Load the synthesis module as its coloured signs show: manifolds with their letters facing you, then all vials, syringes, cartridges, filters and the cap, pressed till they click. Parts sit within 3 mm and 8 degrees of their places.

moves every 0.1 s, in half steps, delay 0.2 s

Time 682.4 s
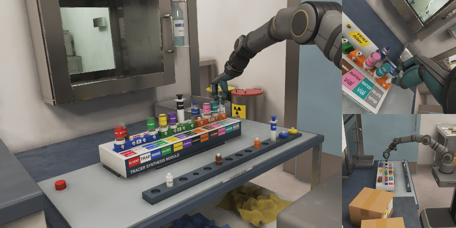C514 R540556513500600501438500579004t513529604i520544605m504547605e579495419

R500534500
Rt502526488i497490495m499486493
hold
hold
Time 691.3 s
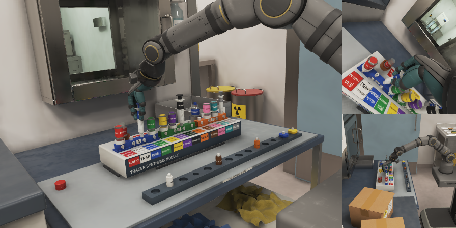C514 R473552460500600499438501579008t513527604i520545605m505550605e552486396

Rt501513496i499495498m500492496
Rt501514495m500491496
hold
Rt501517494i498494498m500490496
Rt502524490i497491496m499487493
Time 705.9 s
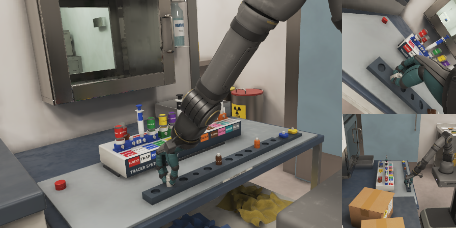C514 R494579413500600500438500579008t513529604i520549605m506551605e555474363

hold
R501484502
R501462504
R496426511
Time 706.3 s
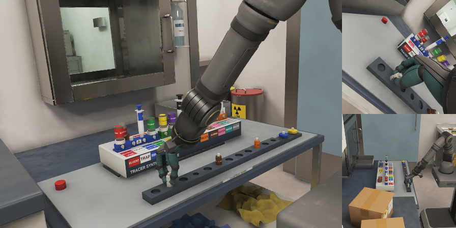C514 R494579413500600500438500579008t513530604i520549605m505551605e555474363

R491398520500498500500
R475388542500494500500
R461396563500492500500
R443422588500488500500
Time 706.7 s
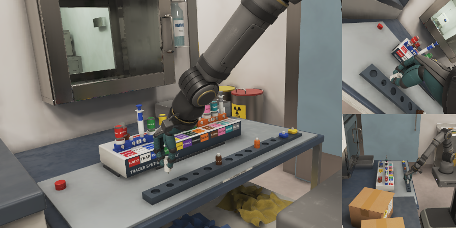C514 R493566415500600500438500578008t513530604i520549605m505551605e563469369

R433450605500486500500
R428476614500486500500
R428490617500486500500t501517493i498491497m500490496
R427498615500486500500t501520492i498490496m500489495
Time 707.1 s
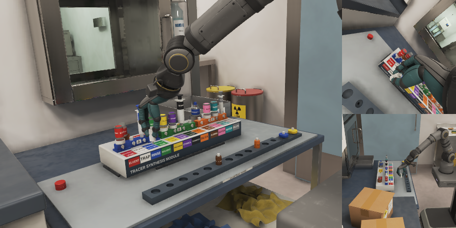C514 R483553429501600500433500574008t513530604i520549605m505551605e565470377

R430500610501486502500t501522491i498489496m500488495
R445502590501488502500t502523490m499488494
R463504565
R480508535501496502500
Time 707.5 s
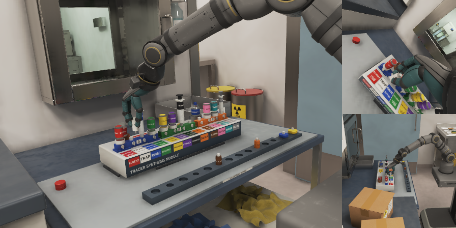C514 R470552448501600499427501569007t512530604i521548605m506551605e555481391

R492514515
R497514503
R500510500
hold
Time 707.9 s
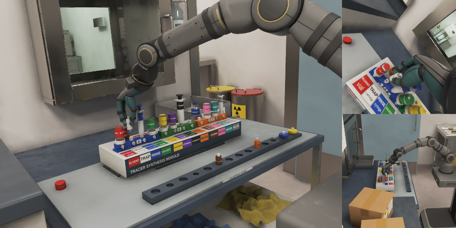C514 R466554455500600500425501567007t512530604i521548605m505551605e552488398

hold
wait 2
R503506500i497489495m499487494
R504512499
R504518499
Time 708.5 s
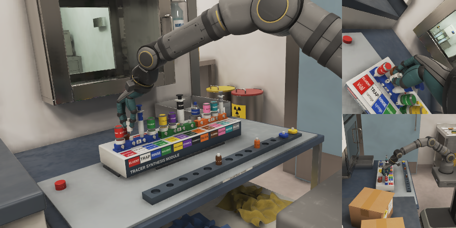C514 R466555454500600500425500567007t512530604i521548605m505551605e551489398

R503518500
R503520500
R502520499
R502524499
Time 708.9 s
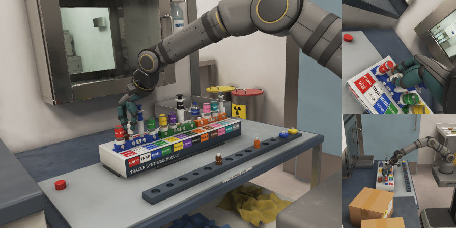C514 R466557454500600500425500567007t512530604i520548605m504550605e551489398

R502528499
R503532500
R503534500
hold
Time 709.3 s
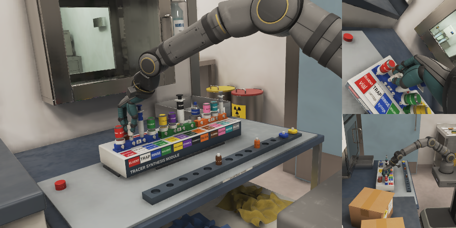C514 R466558454499600501425499567006t512530604i520548605m503550605e551489398

hold
hold
R502526499t504524489
R502522499t504525488i497489496m501487494
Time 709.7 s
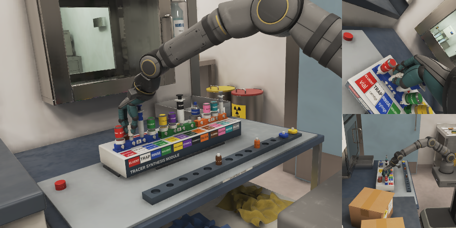C514 R467559454499600501425498567006t512531604i520547604m503550605e551489398

R502524499
R502526499t504525488
R502530499
R502532499
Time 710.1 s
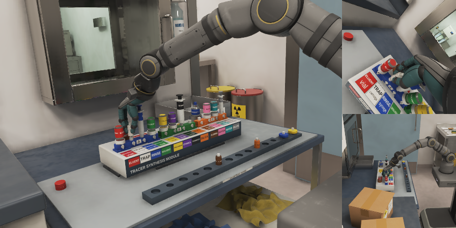C514 R467559454499600501425499567006t512532603i520549605m503551605e551489398

R503534500
hold
R503532500
hold
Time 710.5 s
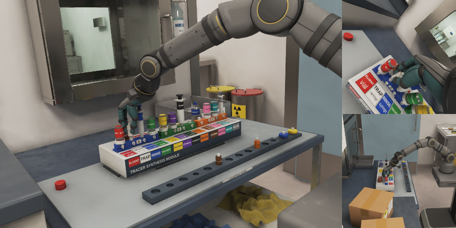C514 R466560454499600501425498567005t512532603i520549605m503551605e551489397

hold
R502512499t503519492i498490496m501489495
R502500499t501507498i500497499m501496499
R502498499t500499500i500501500m500501500
R502498499t500499500
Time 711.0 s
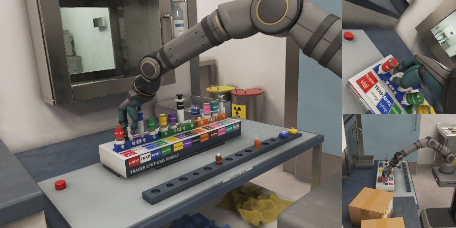C514 R467560454499600501425499567006t512532603i520549605m503552605e551489398

Rt500498500i499501500m500501500
R503496500t500498500i499502500m500502500
R503484500t500494500i500506500m500505500
R503470500t500492500i500508499m501508499
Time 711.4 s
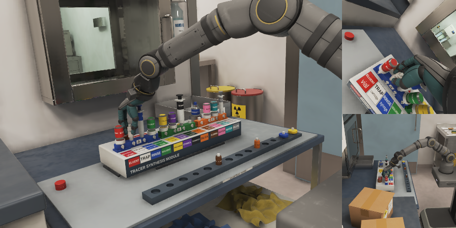C514 R467560454500600500425500567011t512529604i520552605m503554606e551489397

R505456496t500492501i500507500m502506500
R510450490500498500500i500503500m502501500
R530462473500494500500
R551478455500488500500t501499500
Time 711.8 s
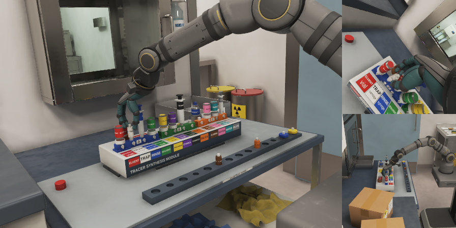C514 R467555453500600500425500567026t512521604i520560605m504561605e552488397

R576494442500484500500
R595498437500482500500
R612504444499480498500
R619510453499480498500
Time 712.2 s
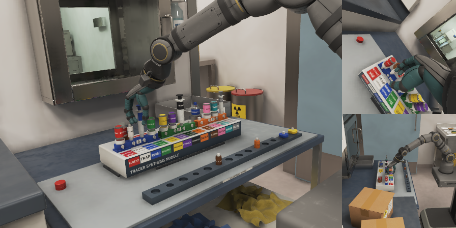C514 R476551446500600500421500561027t513520604i520560605m505560605e559479393

R621524467499480498500
R621540477499482498500
R619554490499482498500
R618564498499482498500
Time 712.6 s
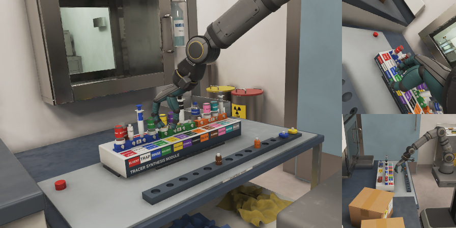C514 R496553438500600501414500552027t513520604i520560605m505560605e574469387

R614566507499482498500
R607564510499484498500
R587550511497486500500
R563536510498490501500
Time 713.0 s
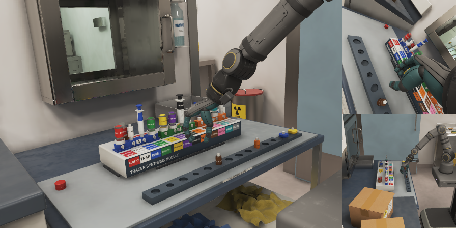C514 R516564437501600500409500542027t513520604i520560605m505560605e587468390

R535522508
R517512504500498500500
R504506502
R501504502
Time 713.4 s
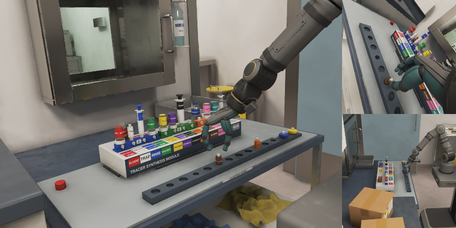C514 R526570439500600500407500537027t513520604i520560605m505560605e598471396

hold
hold
hold
R498516501
R498532501
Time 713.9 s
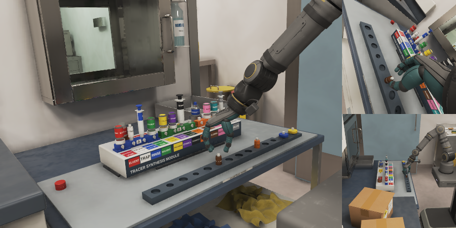C514 R527571439500600499407500537027t513520604i520560605m505560605e598472397

R498540501
R500536503t500502500i500498500m500497500
R501526502t500505500i500496500m500495500
Ri500496500m500495500
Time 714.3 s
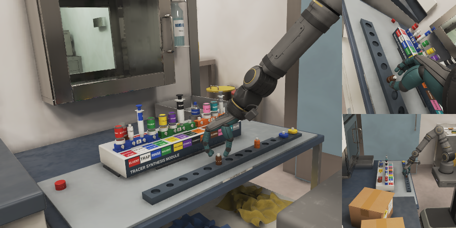C514 R526575439500600499407500537027t513520604i520560605m505560605e598474400

R501506502t500504500i500495500m500495500
Rt500504500i500495500m500495500
Rt500504500i500495500m500495500
Rt500504500i500495500m500495500
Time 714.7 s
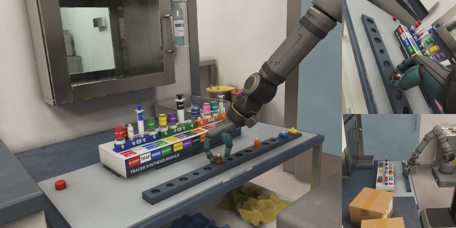C514 R526579439500600499407500537017t513525604i520555605m505554605e598476402

Rt500499500i500497500m500495500
Rt500505499i500498499m500498499
R500500500t501515495i499494498m500495497
Rt502524490i498491496m499492495
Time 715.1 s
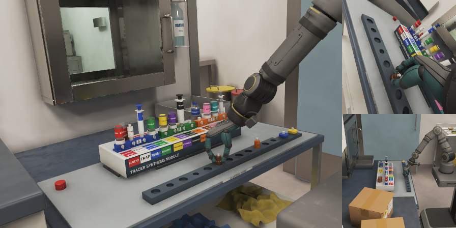C514 R526579439500600499407500537011t513526605i520551606m505549606e598476403

Rt503524490i498489496m499490495
R500496500i498488495m499489494
R500486500i498487495
R498468501
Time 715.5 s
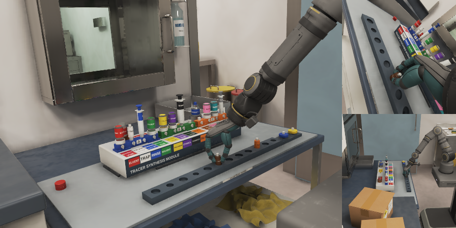C514 R526579439500600499407500537007t513530604i520551605m505549605e598476403

R499438508500502500500t502521491
R500410518500504500500
R496396542500510500500
R492398566500518500500e482478460
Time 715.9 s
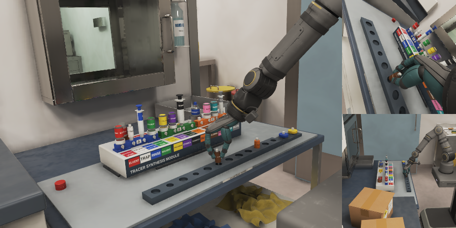C514 R526574439500600500407500537007t513530604i521551605m504548604e598473399

R487416594500524500500
R487438612500530500500
R484466625500532500500
R484484628500534500500
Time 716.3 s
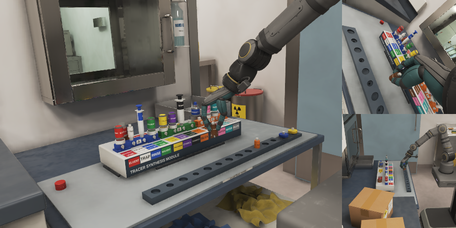C514 R525557449500600500411500545007t513530604i521550605m504548604e595469391

R483496631500534500500
R483500631501536502500
R485502629503534500500
R486502621503532500500
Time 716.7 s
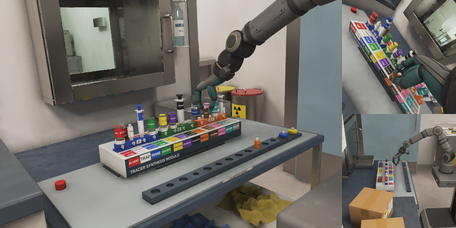C514 R522552470500600499421501562007t513530604i521550605m504548604e588474400

R488502598502526499500
R492504569502518499500
R495508538503510500500i497486494m501490495
R498514517
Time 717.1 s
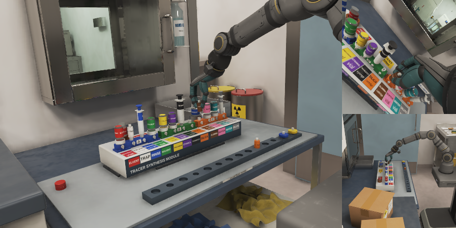C514 R519552491500600499434501575007t513530604i521550605m504548604e580483410

R499514506501502502500
R500510500
hold
Rt502519492i496488495m498492496
